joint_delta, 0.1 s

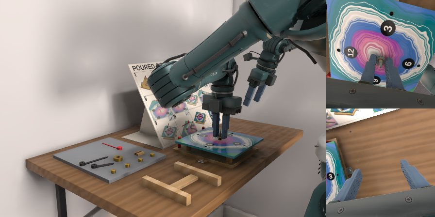R joints 76 65 -101 135 -130 73 74, 366 -229 133, 32 0 -95, 6 -100 2, 76. L joints 52 14 -81 101 -126 95 -5, 352 -7 61, 0 0 -100, -100 -5 0, 19. Torso joints 484. Base. Camera -147 773 354, 67 -71 -23, -72 -69 0

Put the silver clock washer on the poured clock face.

L496500496494495493497481 B500500500
